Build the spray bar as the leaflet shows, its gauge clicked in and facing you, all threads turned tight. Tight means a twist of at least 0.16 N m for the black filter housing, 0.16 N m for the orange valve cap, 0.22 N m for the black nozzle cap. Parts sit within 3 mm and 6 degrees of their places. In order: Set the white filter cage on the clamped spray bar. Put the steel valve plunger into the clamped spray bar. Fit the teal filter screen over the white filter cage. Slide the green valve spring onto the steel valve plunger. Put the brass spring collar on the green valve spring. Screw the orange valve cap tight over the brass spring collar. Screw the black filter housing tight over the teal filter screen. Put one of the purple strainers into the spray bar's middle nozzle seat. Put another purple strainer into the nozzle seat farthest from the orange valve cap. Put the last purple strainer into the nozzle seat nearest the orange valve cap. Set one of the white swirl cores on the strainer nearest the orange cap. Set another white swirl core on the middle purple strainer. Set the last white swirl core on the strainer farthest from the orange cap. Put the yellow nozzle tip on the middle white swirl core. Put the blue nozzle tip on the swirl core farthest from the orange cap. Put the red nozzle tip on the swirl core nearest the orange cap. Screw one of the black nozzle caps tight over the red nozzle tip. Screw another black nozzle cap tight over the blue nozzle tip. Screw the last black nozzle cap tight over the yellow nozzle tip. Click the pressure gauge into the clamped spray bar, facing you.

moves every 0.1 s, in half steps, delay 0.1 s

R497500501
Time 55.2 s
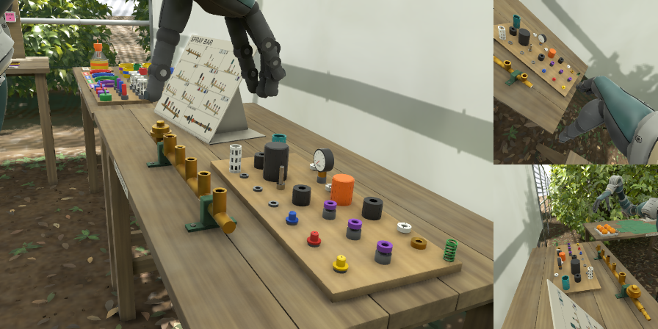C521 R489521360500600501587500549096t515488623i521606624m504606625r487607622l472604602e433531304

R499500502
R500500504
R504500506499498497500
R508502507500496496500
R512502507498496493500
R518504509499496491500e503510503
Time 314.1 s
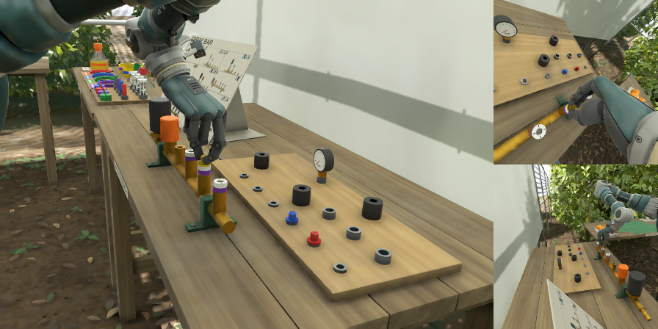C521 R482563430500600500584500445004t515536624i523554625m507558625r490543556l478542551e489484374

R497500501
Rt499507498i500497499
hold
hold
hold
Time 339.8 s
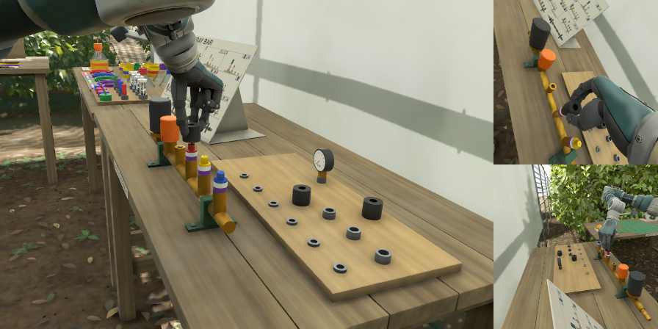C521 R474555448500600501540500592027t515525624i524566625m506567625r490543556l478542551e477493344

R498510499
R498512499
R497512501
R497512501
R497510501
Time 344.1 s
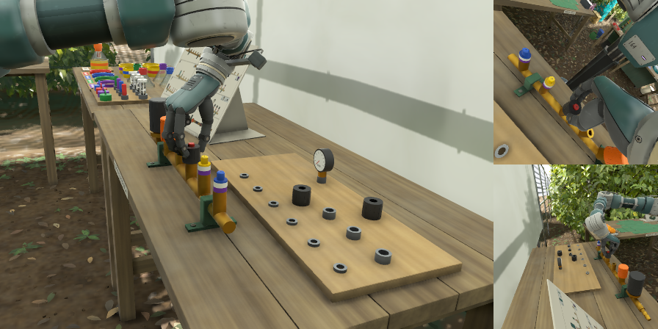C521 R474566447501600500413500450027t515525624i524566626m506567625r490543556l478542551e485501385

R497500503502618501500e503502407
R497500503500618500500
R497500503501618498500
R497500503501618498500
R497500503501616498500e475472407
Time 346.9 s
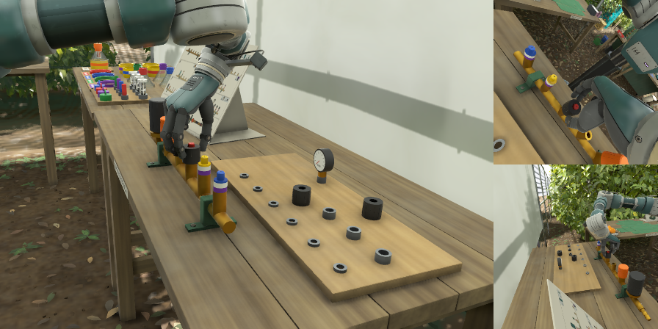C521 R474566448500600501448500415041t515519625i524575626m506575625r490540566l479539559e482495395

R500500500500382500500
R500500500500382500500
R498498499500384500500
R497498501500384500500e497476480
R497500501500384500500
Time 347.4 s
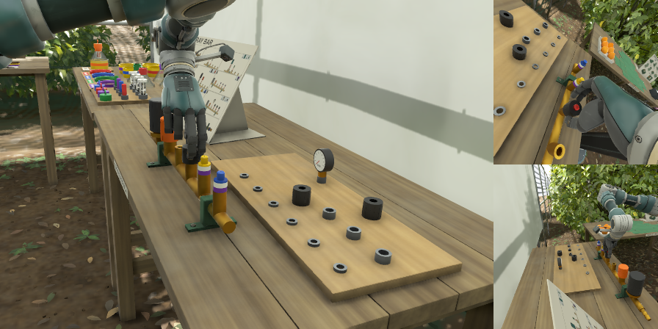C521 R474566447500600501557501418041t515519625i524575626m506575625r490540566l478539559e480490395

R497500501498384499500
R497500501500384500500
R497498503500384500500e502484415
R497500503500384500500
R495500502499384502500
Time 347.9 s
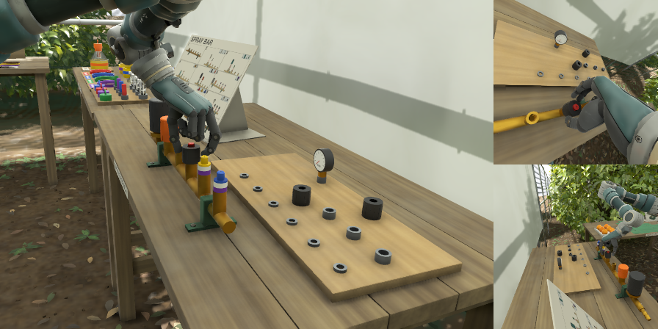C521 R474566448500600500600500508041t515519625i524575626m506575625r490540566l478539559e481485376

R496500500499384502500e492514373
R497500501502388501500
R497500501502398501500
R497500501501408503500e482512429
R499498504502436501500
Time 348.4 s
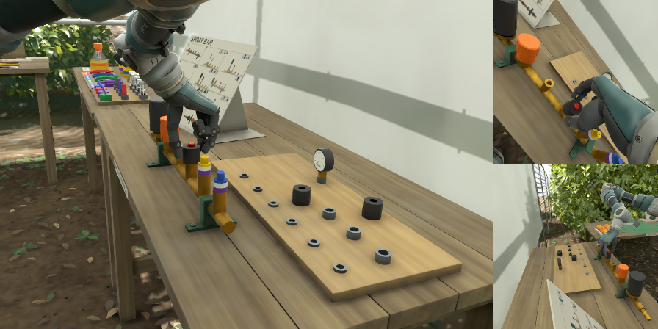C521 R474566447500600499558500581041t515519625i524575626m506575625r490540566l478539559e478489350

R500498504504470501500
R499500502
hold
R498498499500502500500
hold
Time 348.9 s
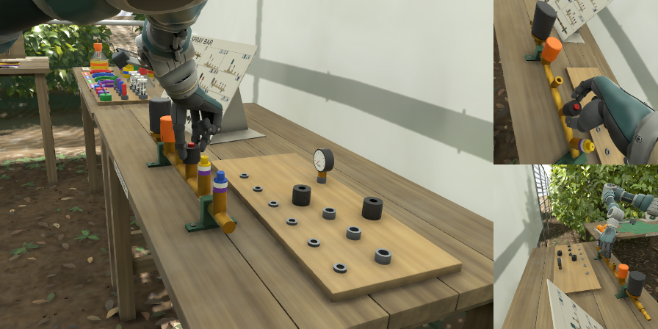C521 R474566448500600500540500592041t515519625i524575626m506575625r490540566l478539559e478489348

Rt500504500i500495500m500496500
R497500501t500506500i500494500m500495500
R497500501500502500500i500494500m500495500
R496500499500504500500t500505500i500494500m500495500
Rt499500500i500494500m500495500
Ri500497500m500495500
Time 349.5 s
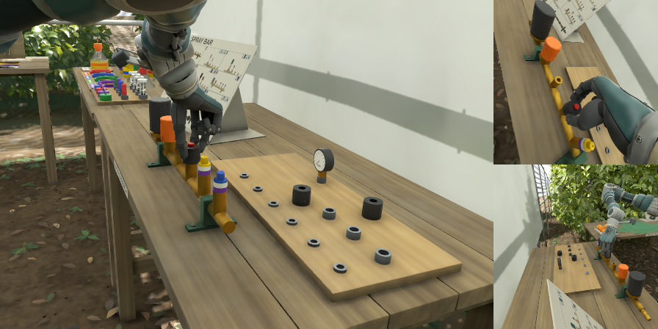C521 R474566448500600501541500591029t515523625i524567626m506568626r490540566l478539559e478489348

R496500500498502499500t500507498i499496499m500498499
R496500499t501517496i499493498m500495498r500500497l501500498
R496500499500516500500t502524493i498490496m500491496
R496500499500554500500t502522494i498489496r500500497l501501497e517536517
R497500501498592499500i498488497m499489496r500500497e530536552
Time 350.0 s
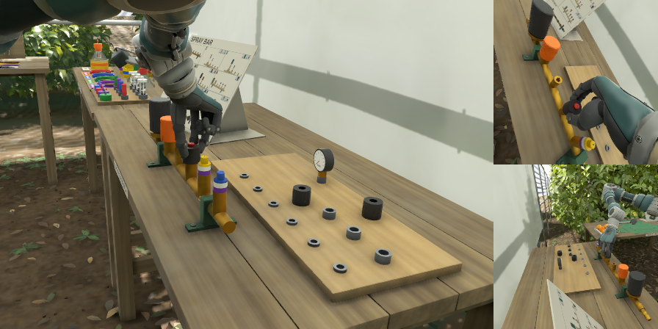C521 R474566447499600500556500583026t515527624i524567625m507568625r490540563l479540557e479492350

R499500502499612497500i498487497m499488496r500500497l500500498
R499498502499616497500t503520494r500500497l500500498
R500498500499616497500e512484624
R500498500499618497500t503521494r500501497l500501498e502480620
R498498499499618497500e495486611
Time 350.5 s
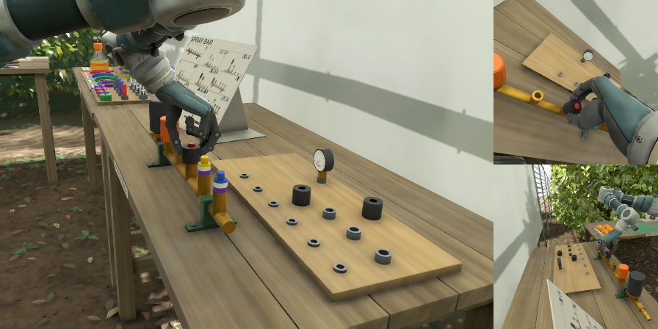C521 R474566448499600501600501507026t515526624i524566626m506567625r490540560l479540554e483491377

R498498499498618499500e482470600
R498498499498616499500m500490496r500501498l500501498e471454589
R498496499499616497500e476472570
R498496499499616497500e480484552
R498498499500618500500r499502499e489496534
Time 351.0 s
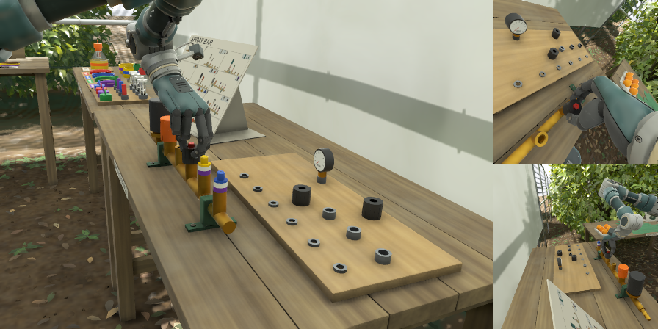C521 R474566448500600500557500418026t515526624i524566626m506567625r490541556l478542551e478485398

R497496501500616500500
R497498501500616500500
R497498501500616500500
R497498501501616498500
R497498501501616498500
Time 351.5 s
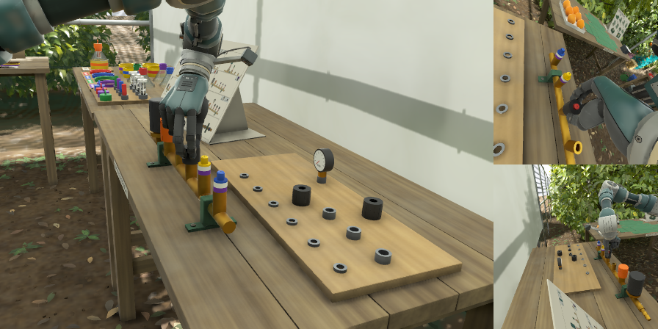C521 R474566447500600500448500415026t514526624i524566626m506568625r489543556l478542551e480489396

R497498501501616498500
R497498501500616500500
R497498501500616500500
R497498501503616499500
R496498500503616499500
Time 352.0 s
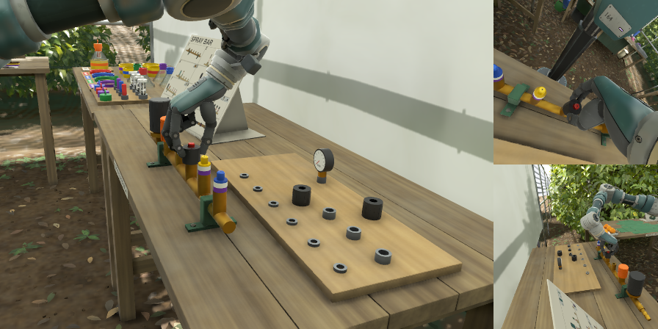C521 R474566447500600499400500491026t515526624i524566626m506568625r489543556l478542551e483491377

R496500500501616498500
R497500501501616498500e483492398
R497500501501614498500e479498401
R497500501501606498500e475484423
R497498501502568501500
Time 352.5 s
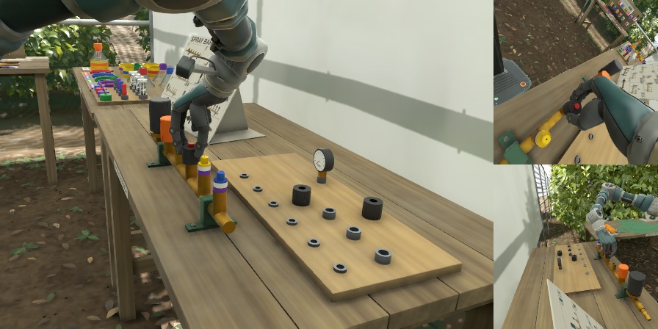C521 R474566447500600500448500585026t515526624i524566626m506567625r489543556l478542551e479487354

hold
Rt504521494i498488496
hold
R496498500t503516496i498491497m500492497
Rt500506499i499497499m500497499
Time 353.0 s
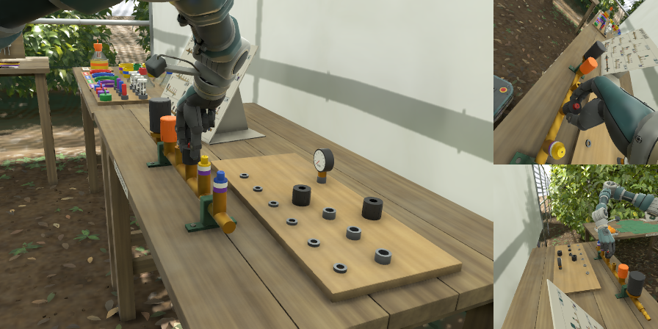C521 R474566447499600501458499591026t516526624i524566626m506567625r489543556l478542551e478486352

R496500500499498497500t499500500i500501500m500501500e503510497
Rt500499500i500501500m500501500e504516495
R497500501500490500500t500499500i500502500m500502500
R497500501500452500500t500498500i500502500m500502500
R499500502500410500500t500495500i500507500m500506500r500499501l500499501
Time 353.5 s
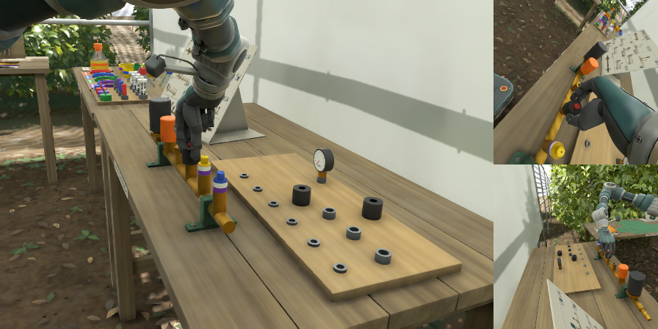C521 R474566447500600500452500588031t515523625i524568626m506570625r489543556l478542551e480490353

R499500502499388502500t500494500i500507500r500499502l500500503
R497498501499384502500t500497500i500505500m500503500r500498506l500499504
R495498502500382500500r500499504l501498506
R496498500500382500500r501497504
R497498501500382500500i500499500r501498503l501500502e501498601
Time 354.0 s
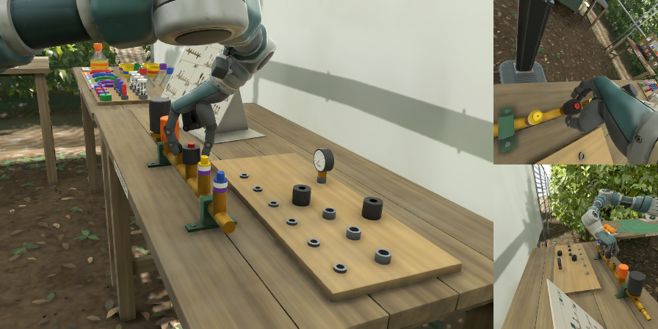C521 R474566448500600501400500508042t515518625i524576626m506575625r490541561l478540557e485499374

R497498501498384499500r500499503l501500502e493486600
R497498501498384499500
R498498499498382499500e487490574
R500500500499382497500r500501501e481468563
R500498500499382497500r500501501l500499500e473446554
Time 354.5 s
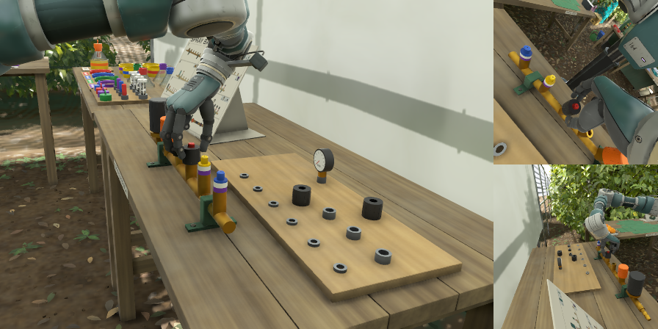C521 R474566448499600501443500418041t515519625i524575626m506575625r490539565l479540559e482495394

R497498501498384499500r500501501
R496498500500384500500e484466515
R498500499500384500500
R498498499500384500500
R497500501500384500500
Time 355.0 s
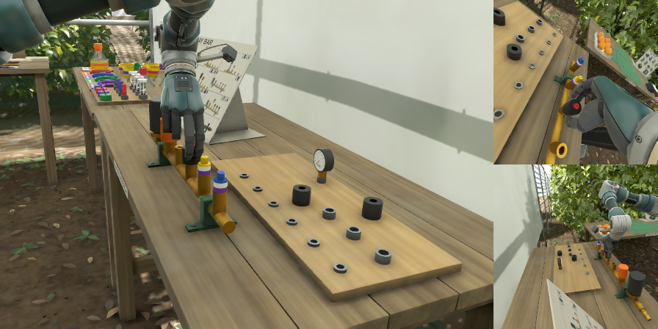C521 R474566448500600500542500409041t515519625i524575626m506575625r490540566l479539559e478485397

R497500501500384500500e500474453
R496500499500384500500e505484434
R496498500500384500500
R496500500500384500500
R497500501500384500500
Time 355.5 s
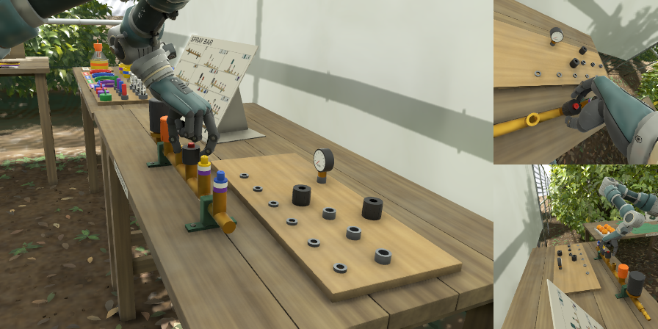C521 R474566448500600500600500491041t515519625i524575626m506575625r490540566l479539559e480482379

R497500501499384502500
R497500501501386503500
R497500501502394501500e485520392
R498500499502404501500
R499498502502426501500
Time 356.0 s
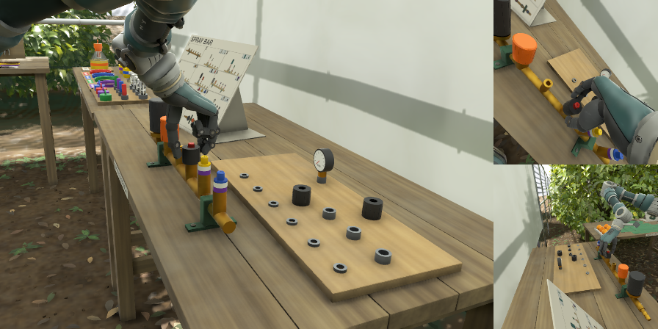C521 R473566447500600499562501579041t515519625i524575626m506575625r490540566l479539559e478486352

R501498503502462501500
R501500503502488501500
hold
hold
R497498501500502500500t500506500i500493500m500495500
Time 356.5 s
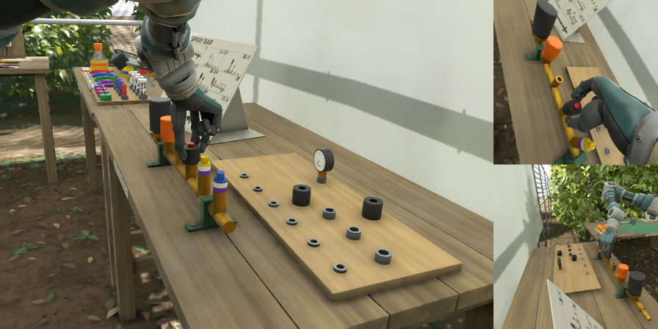C521 R474566447500600500539500592041t515519625i524575626m506575625r490540566l479539559e477487349

R497498501500504500500
Rt500506500i500493500m500495500e502514494
Rt500505500i500493500m500495500
R497500501500502500500t500500499i500497500m500495500
R497500501500504500500i499498499m500497500
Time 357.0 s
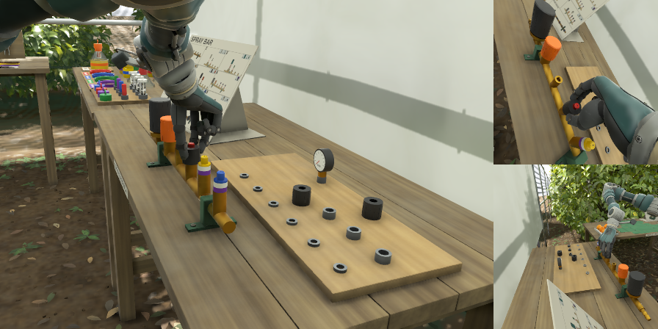C521 R474566447500600500541500591029t515524625i525567627m506568626r490540566l479539559e477488348

Rt501511498i499493498m500497499r500500499
R496500499498510499500t501520496i498489497m500494497r500500497l501501498e504514500
R496500499498544499500t502525493i498487496m500491496e517542511
R497500501498584499500i498486496m499490496r500500497l501500497e529542543
R499500502501610498500m499489496r500500497l500500498
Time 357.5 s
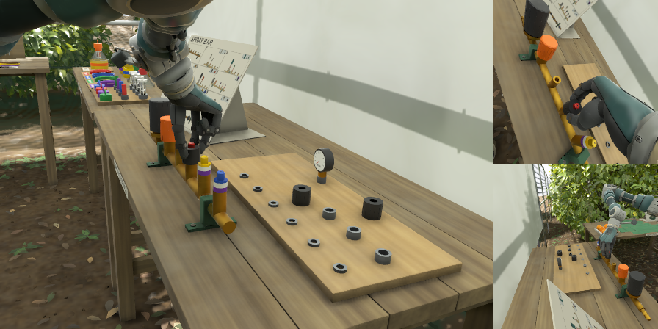C521 R474566447499600500560500580026t514526624i524567626m507568625r490540563l479540557e480494352

R499500502499616497500t503522494r500500497l500500498
R500498500499618497500r500500497l500500498e513480625
R500498500499618497500e503480623
R500498500499618497500t504523493r500501497l500501498e497488612
R500498500498618499500e492496595
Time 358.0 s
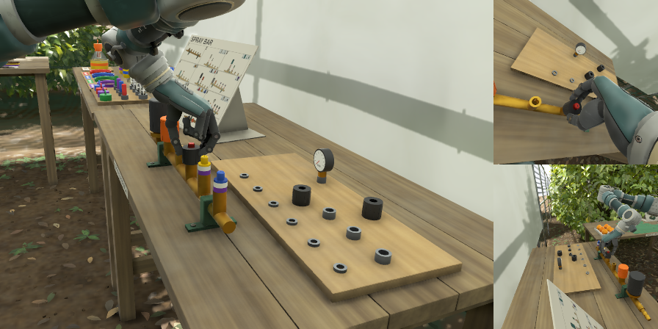C521 R474566448500600501600500490026t514525624i525565626m506567625r490540559l479539554e483491382

R498498499498618499500
R498498499499616497500t505523493r499501499l500501498
R498498499499616497500
R498498499501616498500e500524530
R498498499500616500500r500501499l500501499
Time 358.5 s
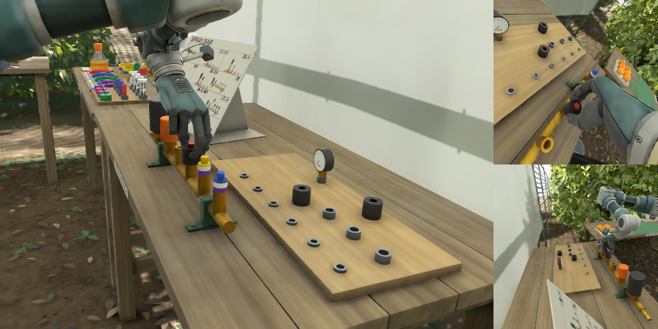C521 R474566448500600500542500409026t514525624i525565626m506567625r490541557l478541551e482496396

R497498501500616500500
R497498501500616500500
R497498501501616498500e509514471
R497498501501616498500
R497498501501616498500
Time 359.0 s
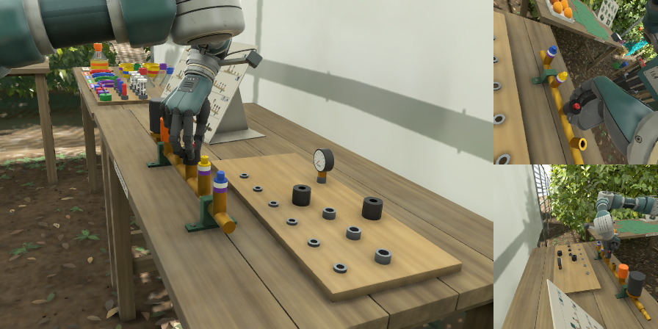C521 R474566447500600500443500418026t514526624i525566626m506567625r490542556l478542551e484501391

R497498501500616500500
R497498501500616500500
R497500501501616498500e501496406
R497500501501616498500
R497500501501618498500
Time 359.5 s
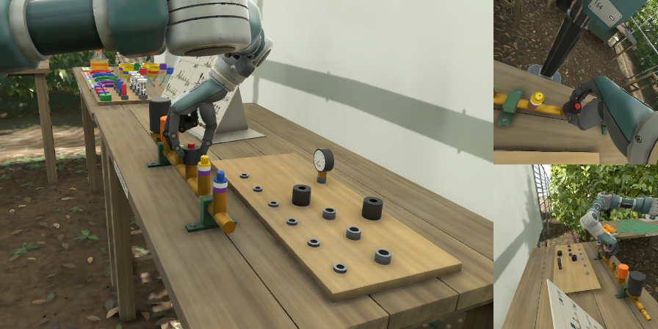C521 R474566447500600499402500518026t515526624i525566626m506567625r490542556l478542551e485501369

R497500501501618498500
R497500501501614498500
R497500501501608498500e470456427
R497498501503576499500
hold
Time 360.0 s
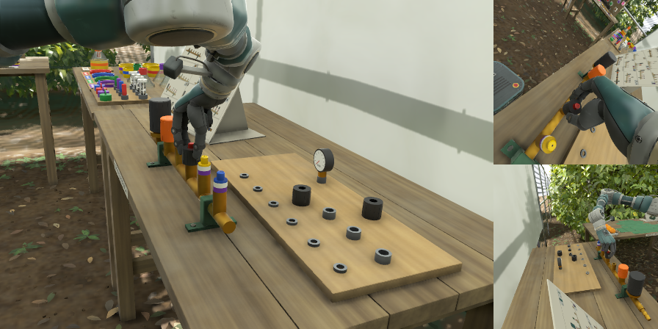C521 R474566447500600500452500588026t515526624i525566626m506567625r490542556l478542551e480493350

hold
R497500503500500500500
hold
Rt503519495i498488497m500491497r500501500
Rt501508499i499495499m500496499
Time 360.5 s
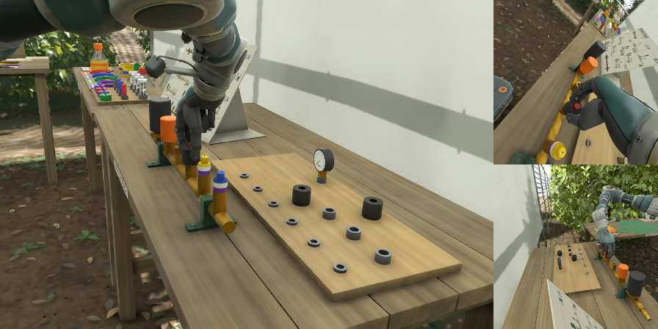C521 R474566448500600501458499591027t516525625i525566626m506567625r490543556l478542551e479493349

Rt500499500i500501500m500501500r500499500
R497500501498498499500r500499500
R498500499498494499500t500499500i500502500m500502500
R498500499500464500500t500499500i500502500m500502500
R498500499500424500500t500496500i500505500m500505500
R497500501500396500500t500495500i499509499m500507500r500499502l500499501
